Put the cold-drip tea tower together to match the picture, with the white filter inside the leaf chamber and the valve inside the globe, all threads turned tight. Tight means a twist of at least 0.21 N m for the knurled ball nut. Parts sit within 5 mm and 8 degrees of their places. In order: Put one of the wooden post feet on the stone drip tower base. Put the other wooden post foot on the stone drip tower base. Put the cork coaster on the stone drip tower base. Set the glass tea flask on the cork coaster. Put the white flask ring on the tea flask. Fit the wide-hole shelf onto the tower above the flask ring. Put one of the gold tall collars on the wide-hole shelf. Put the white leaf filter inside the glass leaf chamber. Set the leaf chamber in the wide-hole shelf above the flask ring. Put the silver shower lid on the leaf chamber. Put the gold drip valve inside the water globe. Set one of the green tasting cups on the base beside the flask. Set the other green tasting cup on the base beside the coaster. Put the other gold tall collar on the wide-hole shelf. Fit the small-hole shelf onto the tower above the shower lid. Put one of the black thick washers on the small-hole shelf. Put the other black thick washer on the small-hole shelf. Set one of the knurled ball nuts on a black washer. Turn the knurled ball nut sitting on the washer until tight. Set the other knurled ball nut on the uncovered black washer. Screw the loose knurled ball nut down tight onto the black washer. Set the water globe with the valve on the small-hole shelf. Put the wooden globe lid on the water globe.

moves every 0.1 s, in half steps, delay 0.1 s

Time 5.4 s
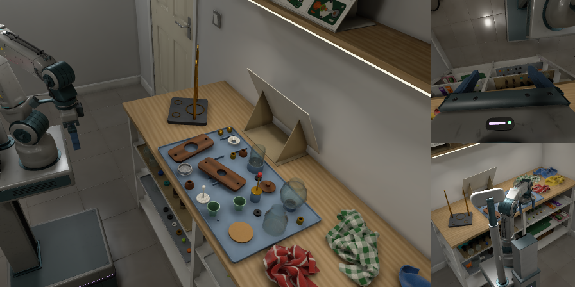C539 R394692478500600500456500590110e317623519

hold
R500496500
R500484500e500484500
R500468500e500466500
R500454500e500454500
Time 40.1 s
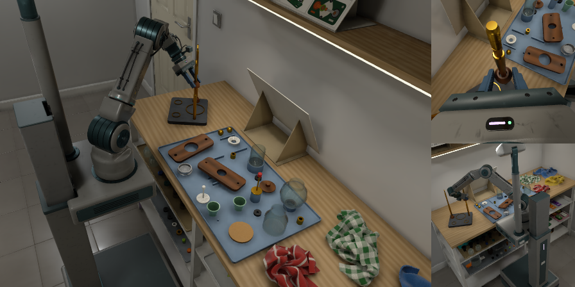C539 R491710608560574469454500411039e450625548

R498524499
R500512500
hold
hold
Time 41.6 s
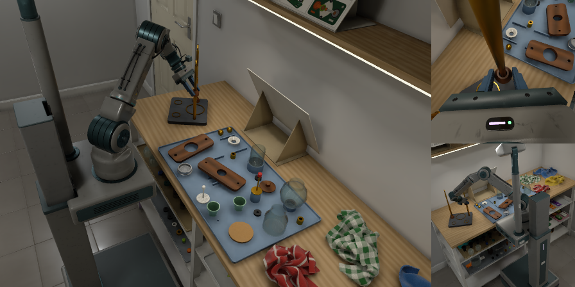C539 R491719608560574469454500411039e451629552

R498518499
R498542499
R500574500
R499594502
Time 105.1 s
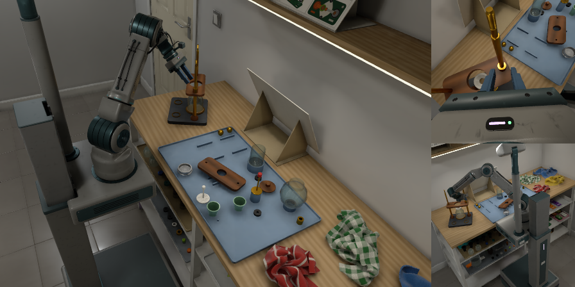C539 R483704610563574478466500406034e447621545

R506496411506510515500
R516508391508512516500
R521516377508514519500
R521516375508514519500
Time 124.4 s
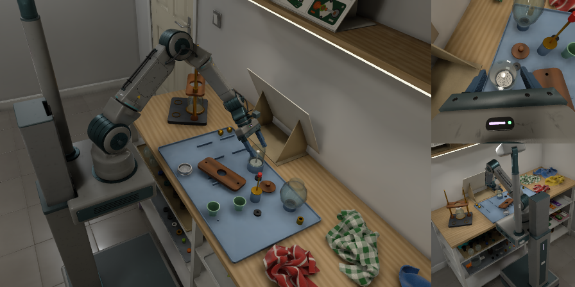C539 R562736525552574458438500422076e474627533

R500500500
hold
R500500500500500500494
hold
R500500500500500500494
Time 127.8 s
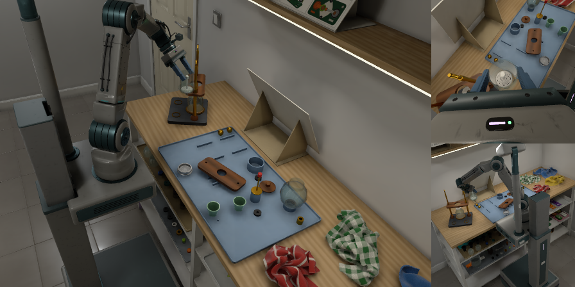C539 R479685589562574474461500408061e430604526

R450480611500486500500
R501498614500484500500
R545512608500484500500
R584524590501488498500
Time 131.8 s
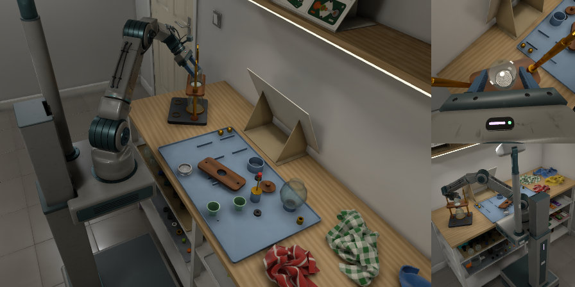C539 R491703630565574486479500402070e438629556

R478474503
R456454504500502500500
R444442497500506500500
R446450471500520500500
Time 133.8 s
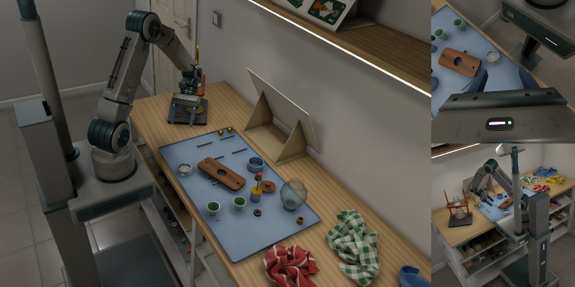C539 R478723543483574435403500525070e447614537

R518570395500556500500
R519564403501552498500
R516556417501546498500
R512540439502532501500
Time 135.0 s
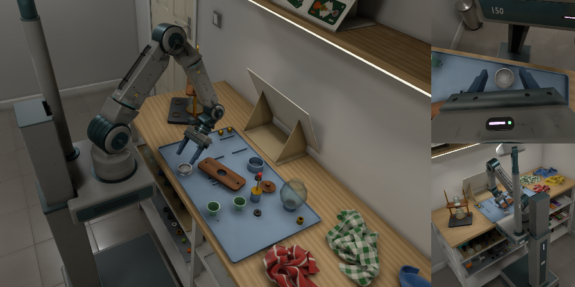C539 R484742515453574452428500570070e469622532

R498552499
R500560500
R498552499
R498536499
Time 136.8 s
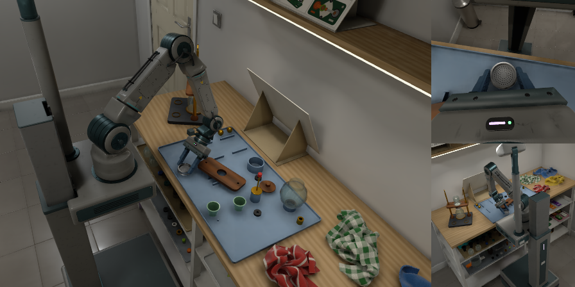C539 R483756514453574452429500570057e475632539

R496448505500496500500
R493420515500492500500
R487410540500482500500
R478420571500468500500
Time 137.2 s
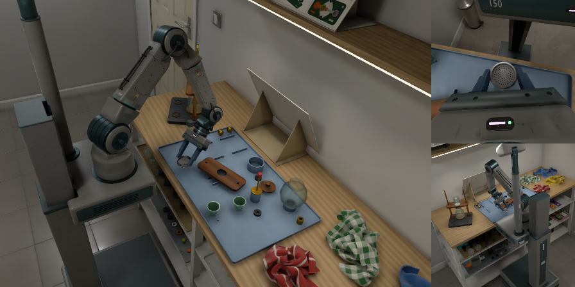C539 R483744517455575451426500567057e469625535

R470430598499458502500
R464434609499454502500
R466434610500452500500
R466434610500452500500
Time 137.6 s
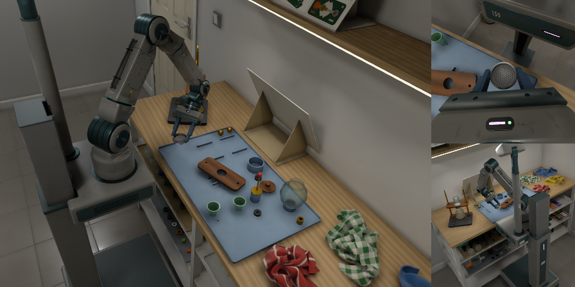C539 R476729537472574440409500542057e454616536

R465434612500452500500
R465434612500452500500
R466434610500452500500
R466434610499452502500
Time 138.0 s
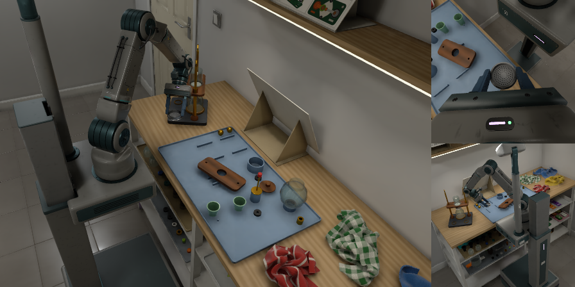C539 R469715560494575434400500509057e442614539

R467436611499452502500e457514530
R467436611500452500500
R472436612501450498500
R482438615500448500500
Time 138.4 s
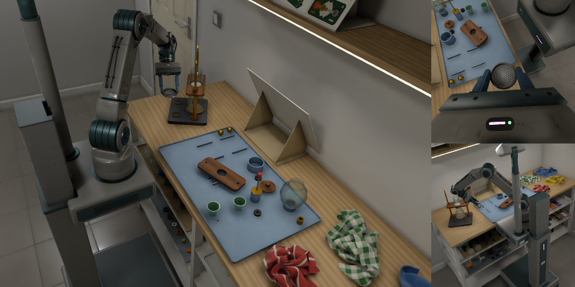C539 R461702583517574436403500474057e434616544

R503442618500444500500
R527452619500438500500
R555464613500434500500
R583476602500434500500
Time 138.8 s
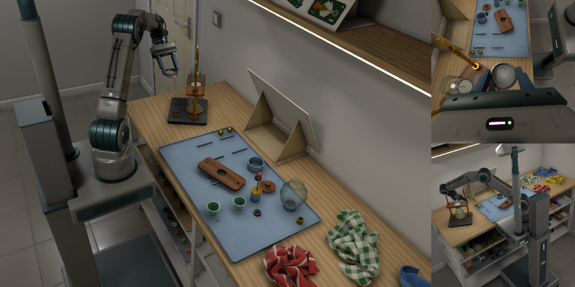C539 R463690607542575448422500437057e430623552

R603488586501440498500
R608498573501446498500
R594502555501456498500
R570502536501468498500
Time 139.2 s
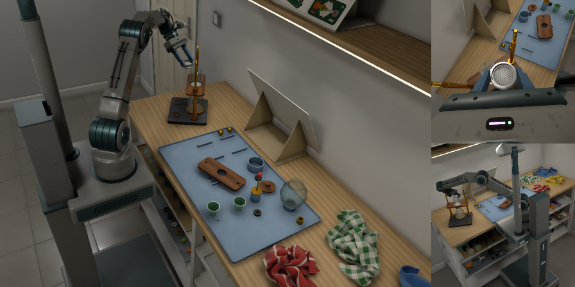C539 R482688625559574469453499411057e434630557

R546502523501480498500
R527502514500486500500
R517502508
hold
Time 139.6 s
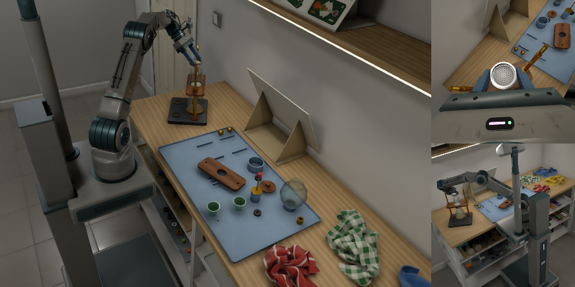C539 R490688630563574477466500406057e438631557

hold
hold
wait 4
R501514498
R501526498
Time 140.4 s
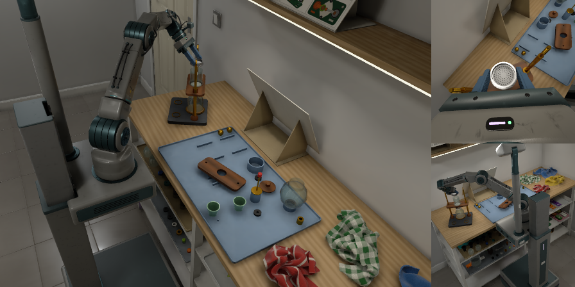C539 R491688630563574477466500406057e438631558

R501532498
R498528499
R498524499
R500518500
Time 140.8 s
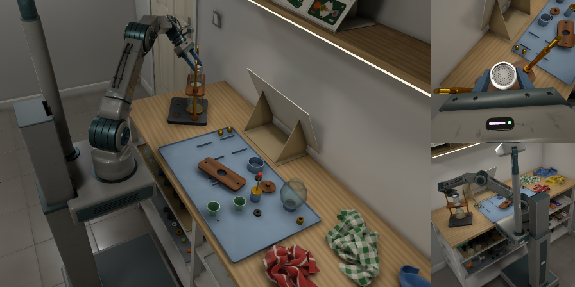C539 R491695630563574477466500406057e438632558

R500510500
hold
hold
hold
R501500498500500500513
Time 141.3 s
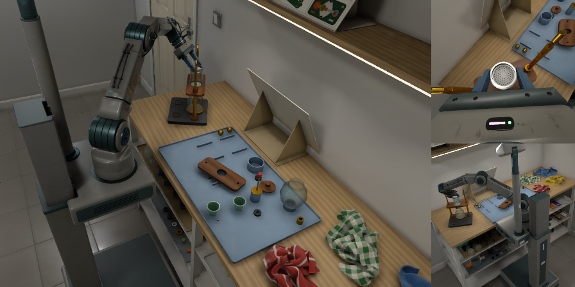C539 R491696630563574477466500406057e438633559

hold
hold
R500500500
R499498502
R489486504
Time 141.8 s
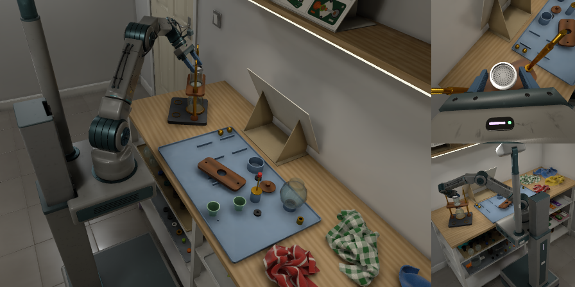C539 R491697630563574477466500406070e438633559

R477472507
R457454507
R446446499
R447460467500504500500
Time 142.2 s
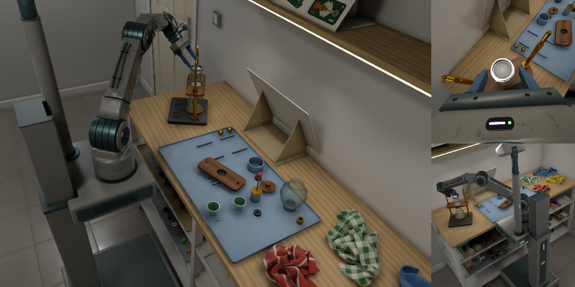C539 R485690631563574478466500406070e436632558

R458484427500508500500
R471506394500510500500
R478514375500510500500
R491520367499512502500
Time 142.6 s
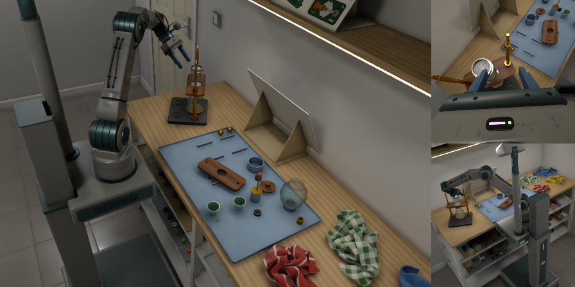C539 R477687615562574475462501408070e432620548

R505522365499514502500
R524522367499514502500
R537522370500514500500
R552522376500514500500
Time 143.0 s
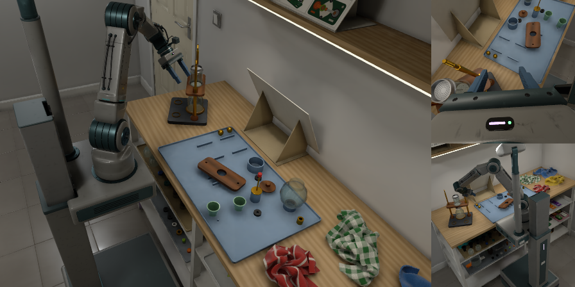C539 R479692588560574469454500411070e431607531

R563522382499512502500
R573520389499512502500
R579518391500512500500
R582518394500512500500
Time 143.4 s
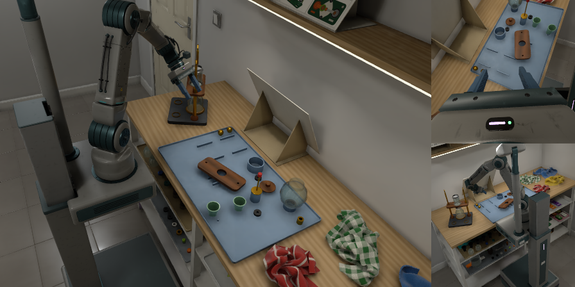C539 R493696564556574464446500416070e433601519

R582520394500512500500
R582520394500510500500
R580520393500510500500
R579518394500512500500
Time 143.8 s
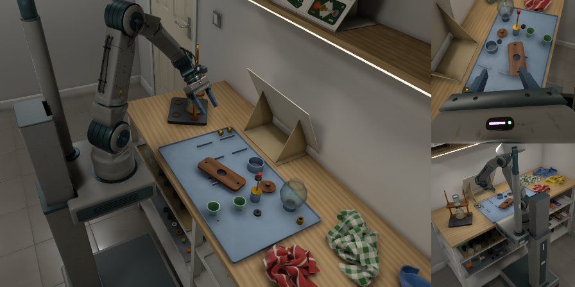C539 R510701542553575460440500420070e438599513

R581518395500512500500
R581520395498510499500e531506499
R580520393498510499500e536510502
R581518395500512500500e543512503
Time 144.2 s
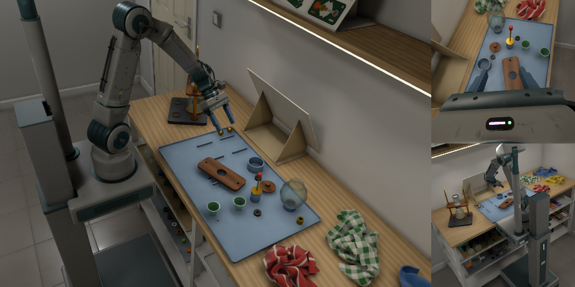C539 R527705520550574455433500425070e444600510

R582518394500512500500
R582520394500510500500
R581520395500510500500
R578518399501510498500
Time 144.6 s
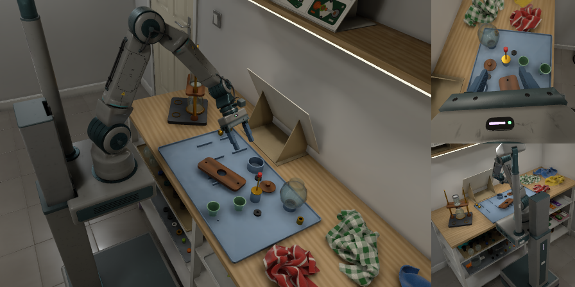C539 R544709498546575452428500431070e454603510

R572516406500510497500
R552512429498508499500
R534508456
R516502482500502500500
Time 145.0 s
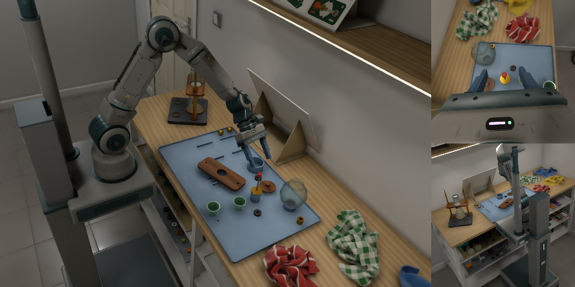C539 R557712481543574448423500436070e466608509

hold
hold
hold
R500500500
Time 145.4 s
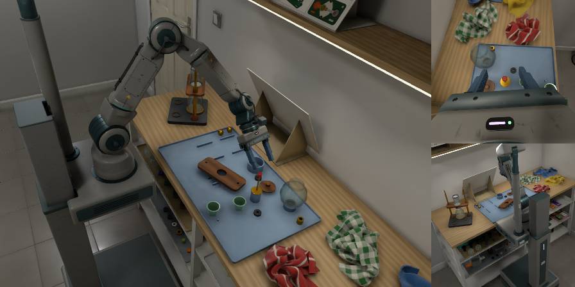C539 R558712479542574448423500437070e468609508

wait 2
R500516500500500500460
R500534500500500500460
R500554500500500500460
R499562502500500500489
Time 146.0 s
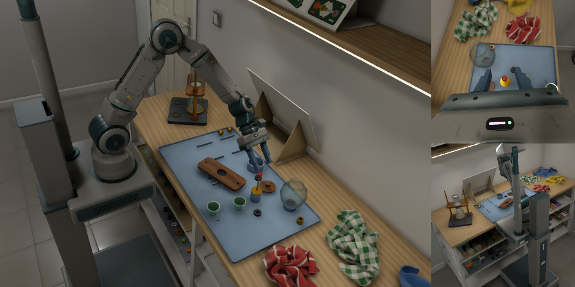C539 R558715479542574448423500437037e470611510

R497552500
R498534499
R498516499
hold
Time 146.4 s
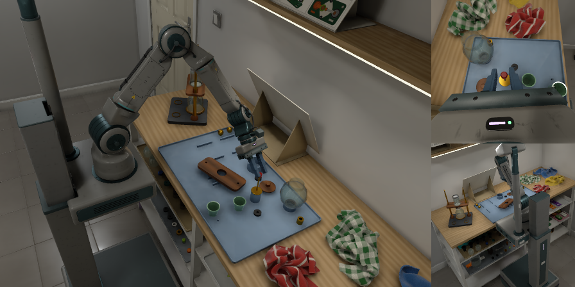C539 R558726480542574448423500437026e475616515

hold
hold
R500500500500500500494
hold
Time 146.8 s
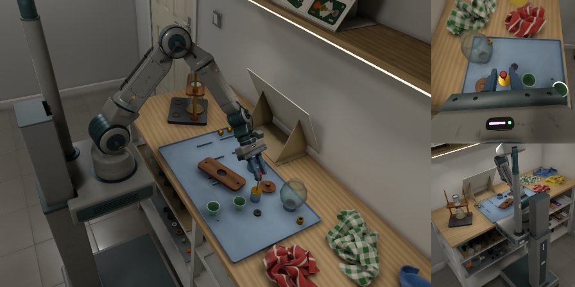C539 R558726479542574448423500437024e475617515

R502500501500500500494
hold
R500500500500500500495
hold
R498492499500500500495
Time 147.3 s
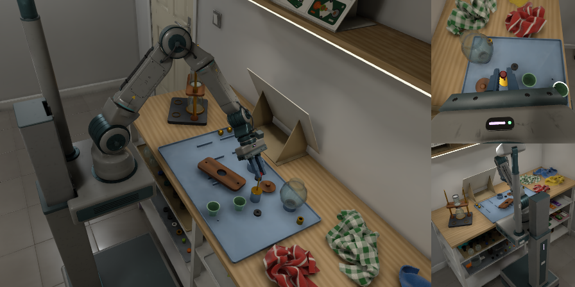C539 R558727480542574448423500437016e475617515

R500478500500500500504
R501454498
R501430498
R502412501
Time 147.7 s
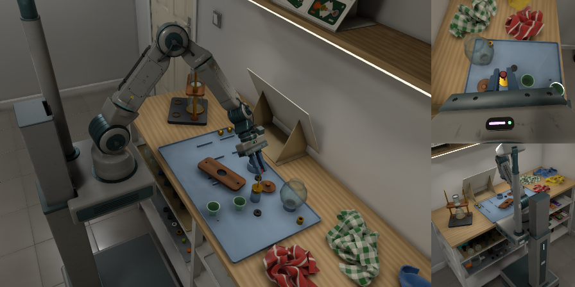C539 R558720479542574448423500437015e473614513

R503404502
R521408506500498500500
R550416511
R573430516
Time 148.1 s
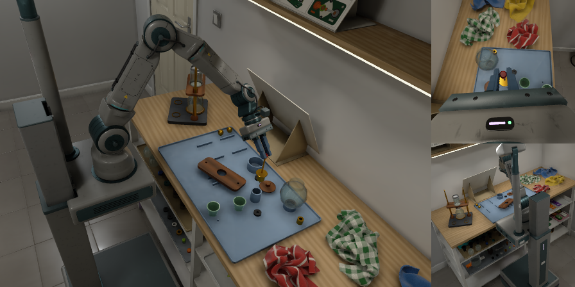C539 R561701480543575449423500436015e465606505

R585442520500498500500
R575456517
R554470511
R532482507
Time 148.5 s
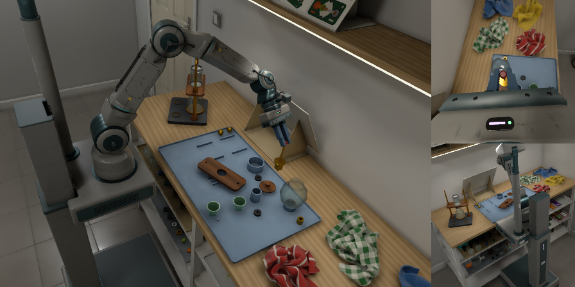C539 R577690484542575449424499435015e471610503

R521486506
R512492504
hold
hold
